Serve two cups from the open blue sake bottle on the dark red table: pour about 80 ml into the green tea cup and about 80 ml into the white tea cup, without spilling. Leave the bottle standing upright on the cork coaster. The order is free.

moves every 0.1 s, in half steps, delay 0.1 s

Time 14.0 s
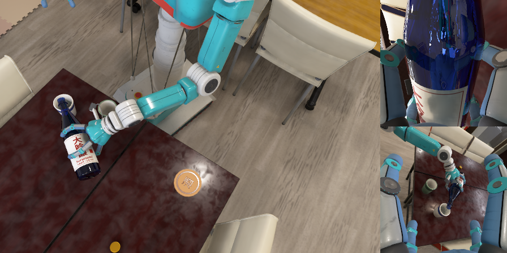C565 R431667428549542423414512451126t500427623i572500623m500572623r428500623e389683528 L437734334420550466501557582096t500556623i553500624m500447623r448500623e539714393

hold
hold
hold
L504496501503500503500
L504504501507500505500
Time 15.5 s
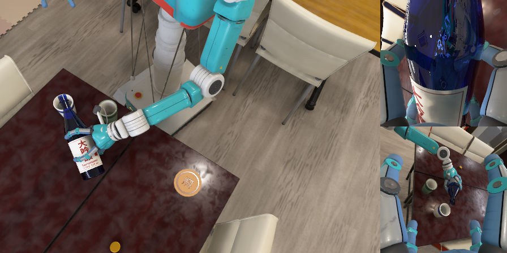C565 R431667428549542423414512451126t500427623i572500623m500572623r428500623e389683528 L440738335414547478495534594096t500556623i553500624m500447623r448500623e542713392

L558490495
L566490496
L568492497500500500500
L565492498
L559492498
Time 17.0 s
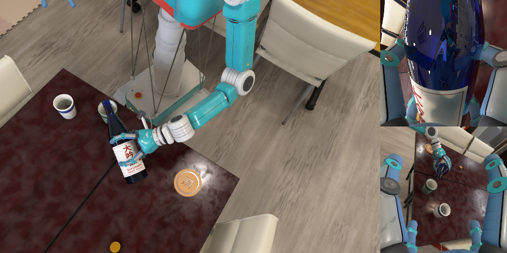C565 R431667428549542423414512451126t500427623i572500623m500572623r428500623e389683528 L474737333414546479494532595096t500556623i553500624m500447623r448500623e570715396

hold
L504498500493500497500
L506502496490500494500
L506508496486502492500
L504506495481500493500
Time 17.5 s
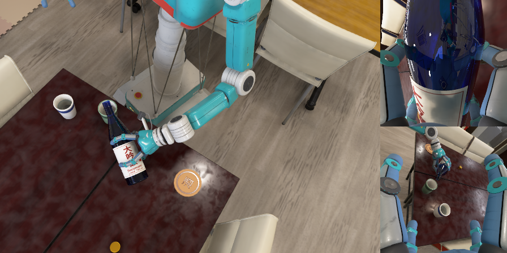C565 R431667428549542423414512451126t500427623i572500623m500572623r428500623e389683528 L474739332415548477496537593096t500556623i553500624m500447623r448500623e571715396

L505494498480500490500
L504478500478500489500
L503470497480500492500
L502472501485500494500
L502476501489500496500
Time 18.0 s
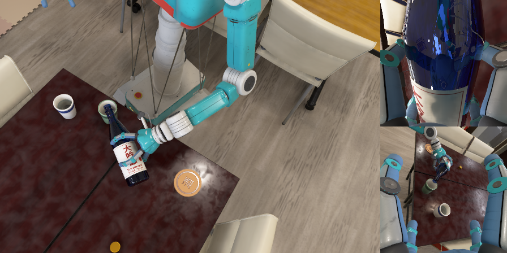C565 R431667428549542423414512451126t500427623i572500623m500572623r428500623e389683528 L475737331419550469499552585096t500556623i553500624m500447623r448500623e572715396

L503482503493500497500
L503484503494500498500
L501486503494500498500
L501486503494500498500
L501488503
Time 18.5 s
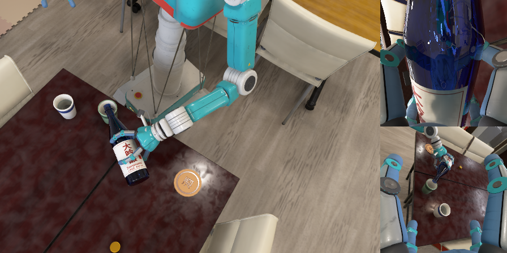C565 R431667428549542423414512451126t500427623i572500623m500572623r428500623e389683528 L475734331420550466501557582096t500556623i553500624m500447623r448500623e572715396

L502490501498500499500
L502490501
L501490503498500499500e493504506
L503490503e493504506
L503490503498500499500e499500502
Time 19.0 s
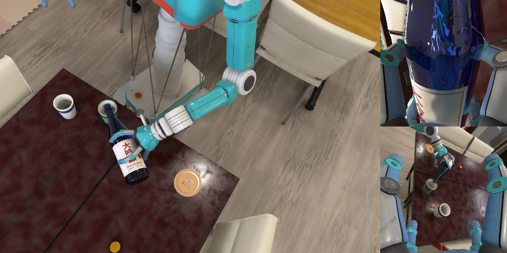C565 R431667428549542423414512451126t500427623i572500623m500572623r428500623e389683528 L475734331420550465501559581096t500556623i553500624m500447623r448500623e571716397

hold
hold
hold
hold
hold
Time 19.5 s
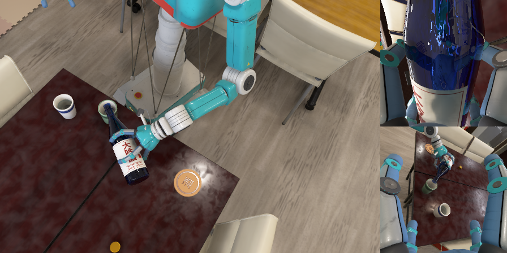C565 R431667428549542423414512451126t500427623i572500623m500572623r428500623e389683528 L475733331421550465501559581096t500556623i553500624m500447623r448500623e571716397

L502492501
hold
hold
hold
hold
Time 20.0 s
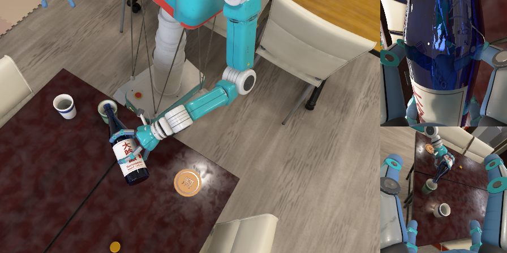C565 R431667428549542423414512451126t500427623i572500623m500572623r428500623e389683528 L475733331421550465501559581096t500556623i553500624m500447623r448500623e571716397

hold
hold
hold
hold
hold
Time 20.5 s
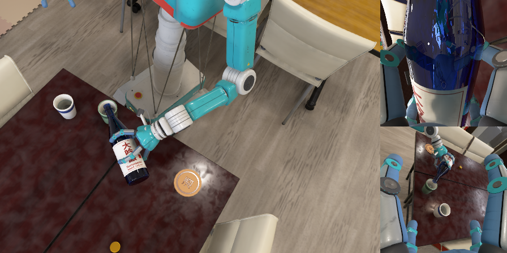C565 R431667428549542423414512451126t500427623i572500623m500572623r428500623e389683528 L475733331421550465501559581096t500556623i553500624m500447623r448500623e571716397

hold
hold
hold
hold
hold
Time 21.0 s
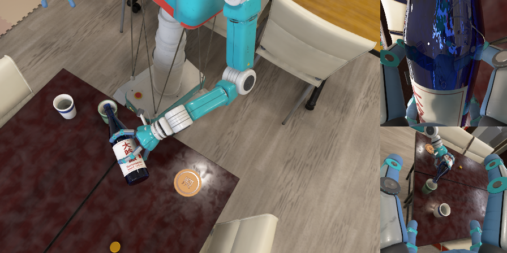C565 R431667428549542423414512451126t500427623i572500623m500572623r428500623e389683528 L475733331421550465501559581096t500556623i553500624m500447623r448500623e571716397

hold
hold
hold
hold
hold
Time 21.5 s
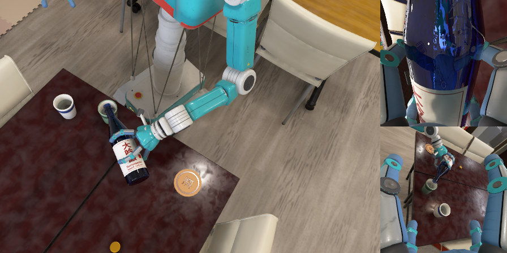C565 R431667428549542423414512451126t500427623i572500623m500572623r428500623e389683528 L475733331421550465501559581096t500556623i553500624m500447623r448500623e571716397

hold
hold
hold
L501494503
L501500503504500501500
